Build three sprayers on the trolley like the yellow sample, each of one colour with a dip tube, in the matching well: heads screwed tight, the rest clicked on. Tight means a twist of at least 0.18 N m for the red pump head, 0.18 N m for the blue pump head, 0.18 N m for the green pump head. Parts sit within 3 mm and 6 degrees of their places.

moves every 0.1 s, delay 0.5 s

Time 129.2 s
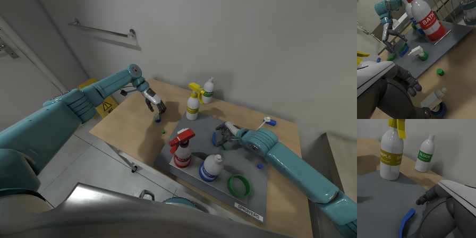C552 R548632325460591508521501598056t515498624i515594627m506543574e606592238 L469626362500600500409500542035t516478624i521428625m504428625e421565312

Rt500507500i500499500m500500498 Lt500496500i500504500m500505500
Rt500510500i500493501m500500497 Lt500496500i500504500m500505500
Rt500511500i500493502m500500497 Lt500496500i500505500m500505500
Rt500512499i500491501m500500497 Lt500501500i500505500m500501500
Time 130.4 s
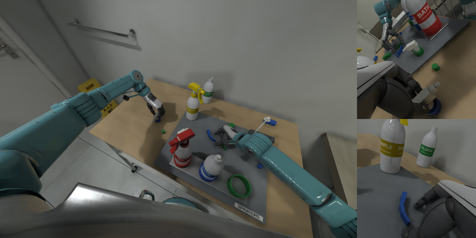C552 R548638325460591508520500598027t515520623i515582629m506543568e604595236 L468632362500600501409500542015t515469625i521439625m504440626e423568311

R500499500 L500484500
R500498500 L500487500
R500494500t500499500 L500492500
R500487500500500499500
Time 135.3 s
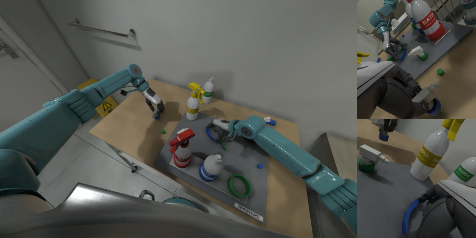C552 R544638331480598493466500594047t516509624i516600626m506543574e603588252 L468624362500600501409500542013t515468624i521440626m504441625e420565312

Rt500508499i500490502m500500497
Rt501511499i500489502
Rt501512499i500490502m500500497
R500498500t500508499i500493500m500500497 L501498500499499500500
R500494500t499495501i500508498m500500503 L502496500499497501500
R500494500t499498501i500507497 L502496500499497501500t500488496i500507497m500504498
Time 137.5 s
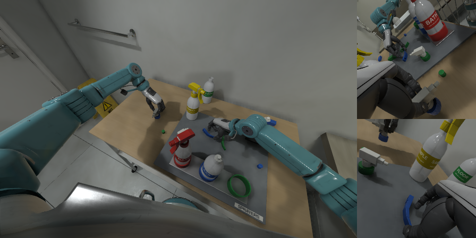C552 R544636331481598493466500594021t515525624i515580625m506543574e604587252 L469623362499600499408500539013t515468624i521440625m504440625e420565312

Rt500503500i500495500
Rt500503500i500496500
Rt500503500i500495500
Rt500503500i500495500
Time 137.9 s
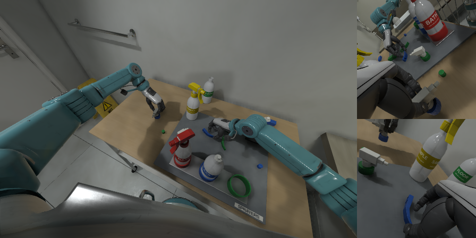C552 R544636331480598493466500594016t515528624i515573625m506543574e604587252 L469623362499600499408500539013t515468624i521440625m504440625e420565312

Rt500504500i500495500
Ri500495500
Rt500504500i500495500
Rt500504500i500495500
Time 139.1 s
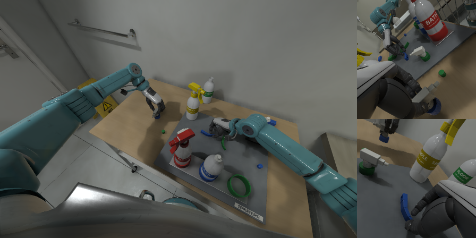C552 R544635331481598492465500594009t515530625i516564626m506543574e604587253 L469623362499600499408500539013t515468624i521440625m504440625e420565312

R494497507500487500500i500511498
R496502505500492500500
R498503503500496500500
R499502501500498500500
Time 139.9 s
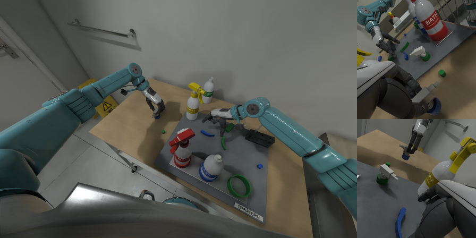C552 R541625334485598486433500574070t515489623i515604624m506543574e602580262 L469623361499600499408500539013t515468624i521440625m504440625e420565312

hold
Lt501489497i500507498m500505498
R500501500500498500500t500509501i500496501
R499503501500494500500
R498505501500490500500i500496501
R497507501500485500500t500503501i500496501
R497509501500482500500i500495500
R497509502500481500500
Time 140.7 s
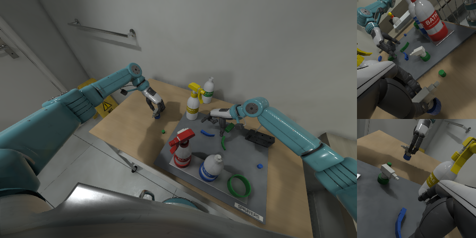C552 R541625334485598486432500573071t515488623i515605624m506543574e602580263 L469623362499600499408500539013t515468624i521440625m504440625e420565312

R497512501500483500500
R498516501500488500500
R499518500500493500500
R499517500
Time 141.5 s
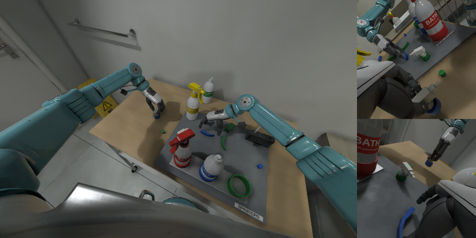C552 R540633335491598481410500543058t516497625i516596625m506543574e593580271 L469623362499600499408500539013t515468624i522440625m504440625e420565312

hold
Rt500503499i500493500
hold
Rt500503499i500493500
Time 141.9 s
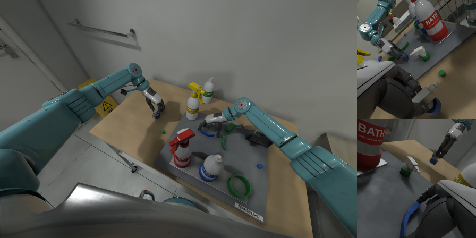C552 R539637335491598481409500541058t516497625i516596625m506543574e590581271 L469623362499600499408500539013t515468624i522440625m504440625e420565312

Rt499505500i499493500
Rt499507500i499493500
Rt500504501i500497501
Rt501508501i501493501m500500499
Rt501513501i501488500m500500497
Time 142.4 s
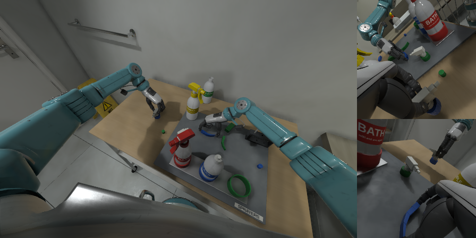C552 R539637335491598481409500541052t516500624i516590625m506543574e590581271 L469623362499600499408500539013t515468624i522440625m504440625e420565312

Rt501514500i501486499
Rm500500497
Ri501487500m500500497
Rm500500497
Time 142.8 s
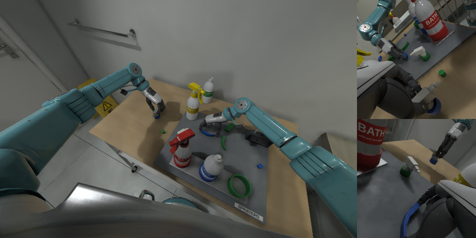C552 R539637335491598481409500541049t515502624i515588625m506543574e590581271 L469623362499600499408500539013t515468624i522440625m504440625e420565312

Rm500500497 Lt502489497
hold
Rt500513500m500500497
hold
hold
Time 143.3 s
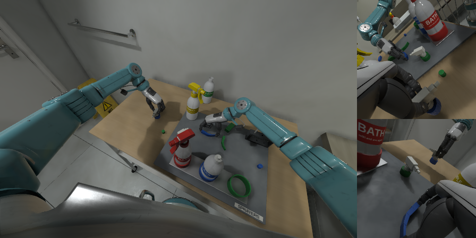C552 R539637335491598481409500541047t515503624i515587625m506543570e590581271 L469623362499600499408500539013t515468624i522440625m504440625e420565312

R500496500m500500497 L501498500499498501500
R500490500 L501496500498495502500
R500480500501501500500 L502492500496491503500
R500470500503503500500m500501499 L503489501494488504500
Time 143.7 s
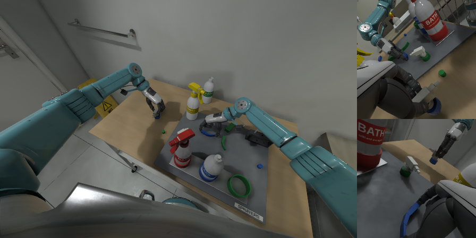C552 R539637335491598481409500541047t515503624i515587625m506543567e590581271 L469623362499600499408500539013t516468624i522440625m504441625e420565312

R499459500507507499500e523488493 L504486501492486505500
R498452499510509498500 L504485500492485506500
R497449498512511498500 L504485500492484506500
R496447498513512499500 L504486501492484506500
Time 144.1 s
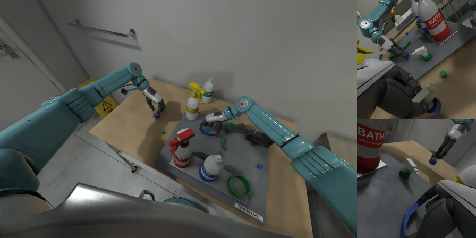C552 R539635335491598481409500541047t515503624i515587625m507544563e591581271 L469622361497600497406499535013t516468624i522440625m504441625e420565312

R496447498513513499500 L505486501492484506500
R497447498513513498500 L505486501492484506500
R496447498514512498500 L505486500492484506500
R496448498514512498500 L505486500492484505500
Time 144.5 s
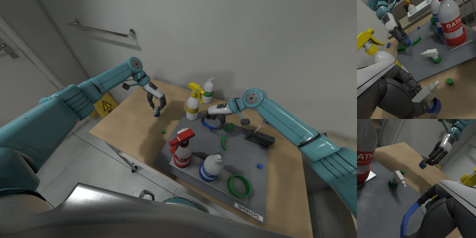C552 R539617335492599493413497550048t515503624i515587625m506544563e599576268 L470616361492599485401494516013t516468624i522440625m504441625e420562313

R495448499513513498500 L506487500492484505500
R494450500513513498500 L507487500492484506500
R486460502513512498500 L507487500492484506500
R476471505513512497500 L507487500492484506500
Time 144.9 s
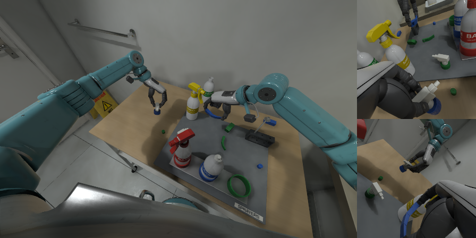C552 R538595335496599514424488564048t515503624i515587625m506544563e607571265 L472610361488595471401486494013t516468624i522440625m504441625e421559314

R463484509513513497500 L506488500492484506500
R454493512514513498500 L506487501492484506500e504489503
R451502513514513498500t502513500m500501500 L506487500492484505500e504490504
R453509512514512497500 L506486500492484505500e504490503
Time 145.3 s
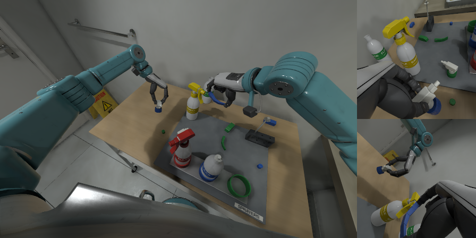C552 R535574336503594533436477573048t515503624i515587625m506544563e607565269 L475604360489590458407476473013t516468624i522440625m504441625e422557315

R461520509514512497500 L506487499492484506500
R469530507513511498500 L506487499492484506500
R475532506510509498500e470517500 L506488499492485506500t500489497
R479527505507506499500e476511500 L506487500492485506500
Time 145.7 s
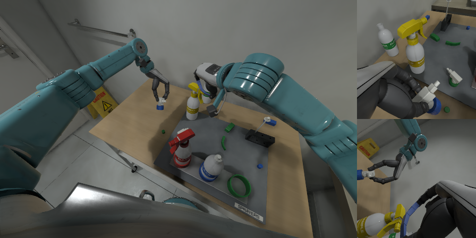C552 R520568341514586549449464578048t515503624i515587625m506544563e593564280 L478598360492584446418464456013t516468624i522440625m504441625e424553316

R484518504 L505488500492485505500
R489510503 L505489499493486505500
L504491499495490504500
L503494499497493503500
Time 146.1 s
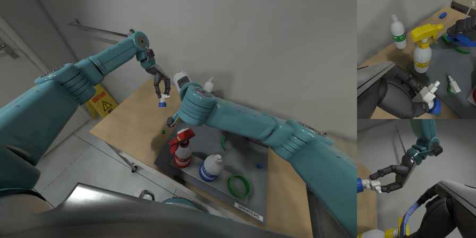C552 R506576345526576560461452578048t516503624i515587625m506545563e574570285 L481593359499576435433452444013t516468624i522440625m504441625e426550317

R500500500 L501498500498497501500
L500499500499499500500
L500500500
hold
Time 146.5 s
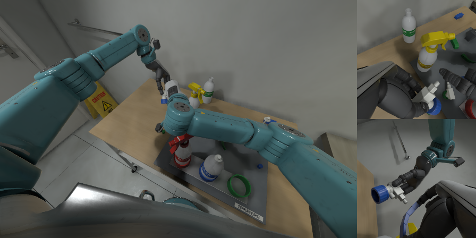C552 R500582347529573562463448577048t516503624i515587625m506545563e566573285 L483588359508569428449441437013t516468624i522440625m504441625e428547318

hold
R500501501500499500500
R501502502500498502500
R500503502500497503500
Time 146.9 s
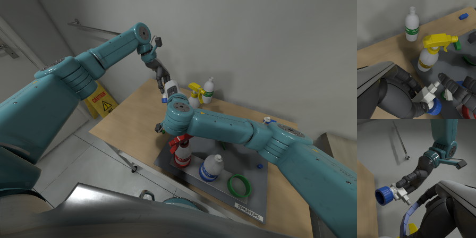C552 R499583347529573562463448577048t516503624i515587625m506545563e566573285 L483587358510567427453438437013t516468624i522440625m504441625e429546318

R498503502500498503500
R496503502500499502500
R495502502
R495502501
R495502501t500513500
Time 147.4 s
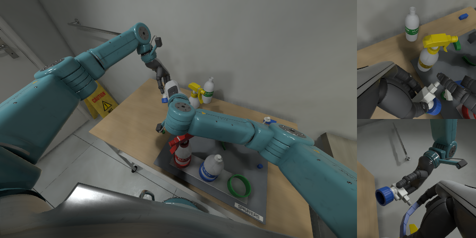C552 R499583347527573563462448577048t516503624i515587625m506545563e567573285 L483587358510567427453438437013t516468624i522440625m504441625e428546318

R494502501
R494502501
R494502501
R495503501
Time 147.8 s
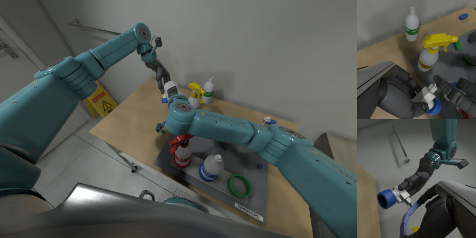C552 R498584348524574563462447576048t516503624i515587625m506545563e567574284 L483587358510567427453438437013t516468624i522440625m504441625e428546318

R495503501
R494502501
R494502501
R496502501
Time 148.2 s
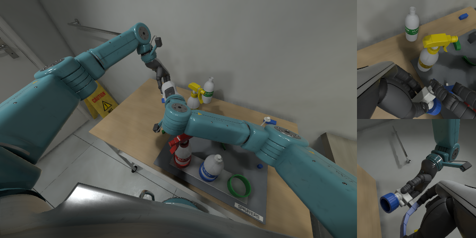C552 R495585348524574563462447576048t516503624i515587625m506545563e565574285 L483587358510567427453438437013t515468624i522440625m504441625e428546318

hold
R501499499
R503499499
hold
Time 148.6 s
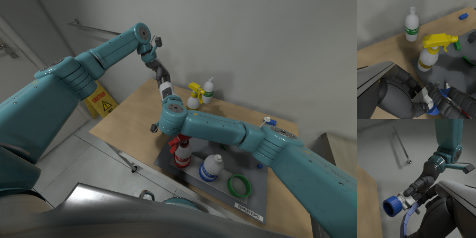C552 R493586349524574563463447576048t515503624i515587625m506545563e562575285 L483587358510568427453438437013t515468624i522440625m504441625e428546318

hold
hold
Rt500508500i501491500
Rt500502500i500498500
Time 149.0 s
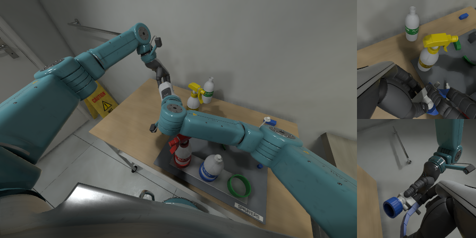C552 R493586349524574563463447576048t515503624i515587625m506545563e562575285 L483587358510567427453438437013t515469624i522440625m504440625e428546318

Rt500499500i500501500
R500499499t500498500i500501500
R499495496t500498500i500501500
R498491492t500497500i500502500
R496486488t500494500i500508500m500499503e498493504
R495484487t499495500m500499506e498487507
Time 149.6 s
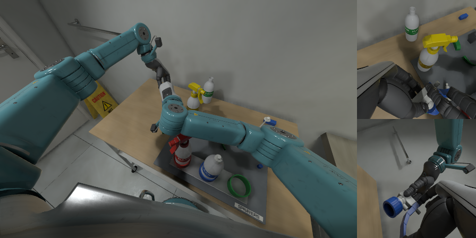C552 R493586349524574563463447576049t516503624i515588625m506545563e562575285 L484587358510567427453438437013t515469624i522440625m504441625e428546318

R495486489t499497500i500505500e498486507
R497491492m500500506e499489505
R498496496m500500505e500493503
Rm500499505
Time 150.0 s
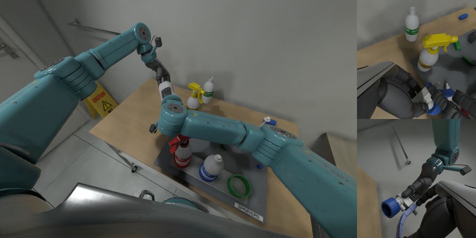C552 R493584347524574563462447576053t516500624i515591625m506545563e562575285 L483587358510567427453438437013t515469624i522440625m504441625e428546318

hold
Rt500501500
hold
Ri500501500m500500501
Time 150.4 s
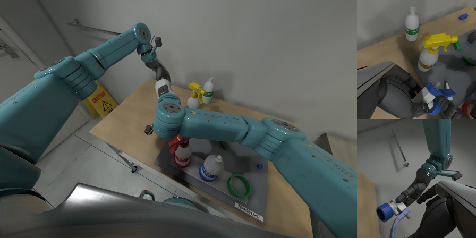C552 R491579343524573564462447576060t515496624i515597625m506544570e561570287 L483587358510568427453438437013t515469624i522440625m504441625e428546318

Rt500498500i502503500m499501512
Rt500495500i504506500m498512533
Rt500492499i505507499m498542547
Ri504505499m498555540
Rm500547519
Rm500529503
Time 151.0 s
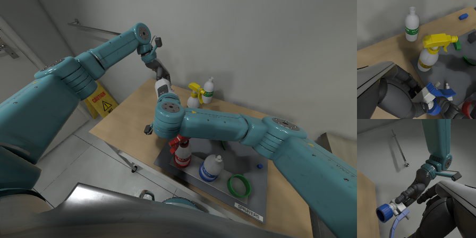C552 R491579343524574563462447576059t515497624i515598625m506543574e561569288 L484587358510568427453438437013t515469624i522440625m504441625e428546318

Rt500499500m500514499
hold
Rm500503500
R504500498499499500500t500505501i500495501m500493500
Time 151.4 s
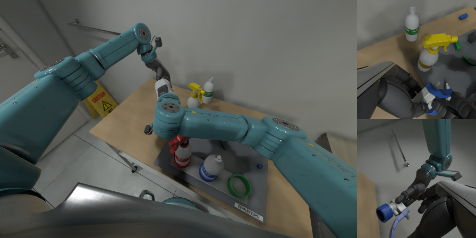C552 R491579343524574563462447576092t515489623i520605624m504586625e561569288 L483587358510568427453438437013t515469624i522440625m504441625e428546318

R509502496498499501500t500510501i500489501m500488500
R520504493496499502500t500515501i501488501m500488500
R533507488493498503500t500513500i501488500m500488500
R543509484490497503500t500512500i500489500m500488500
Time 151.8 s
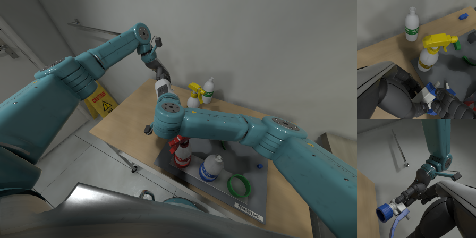C552 R491579343524574563462447576096t515488623i521606624m504606625e561569288 L483587358510568427453438437013t515469624i522440625m504441625e428546318

R548511482489496504500t500513500i500489500m500488500e553504482
R550511482489496504500t500507500i500488500m500488500e556501477
R550511482489496504500t500505500i500495500m500495500e556499472
R550512481489496504500t500503500i500495500m500495500e555497467
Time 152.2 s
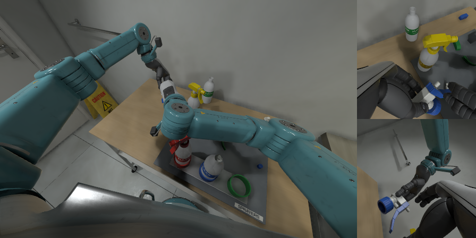C552 R497580340521577561462449577080t515500624i521594626m504595625e566570287 L484587358510567427453438437013t515469624i522440625m504441625e429546318

R550512481489497504500t500503500m500497500e553493463 Lt502488497
R550512481489496504500t500504500
R549511481489495503500t500502500i500498500
R548513479489494502500t500506499i500495499m500497499
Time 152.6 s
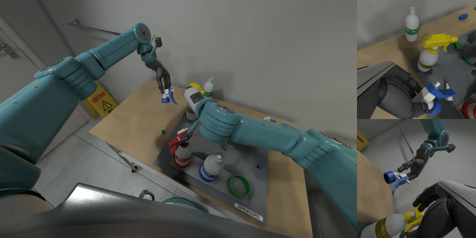C552 R516585332514586549460459582053t515512624i521580626m504580625e587572279 L483587358510568427453438437013t515469624i522440625m504441625e428546318

R547514478491492501500t500501500i500499500m500499500
R546515475492489500500m500501500
R544515473493487499500
R544515473493486498500i500501500m500501500
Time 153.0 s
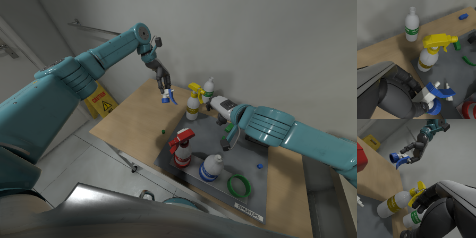C552 R537590324506593536457469585047t515515624i521577626m504577625e609570263 L483587358510567427453438437013t516468624i522440625m504441625e428546318

R544516473493486498500
R543517474493487498500
R542518474493487499500
R539523477493486499500
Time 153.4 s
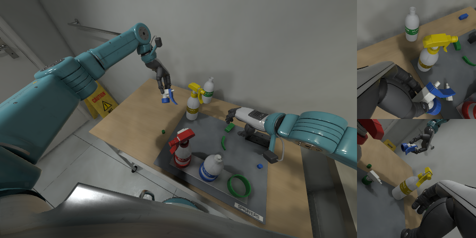C552 R556596313501597525446480582044t515517624i521576625m504576625e626561241 L483587358510567427453438437013t516468624i522440625m504441625e428546318

R534531481493486498500
R528538485493486498500
R524541487493487498500
R518535491494489499500
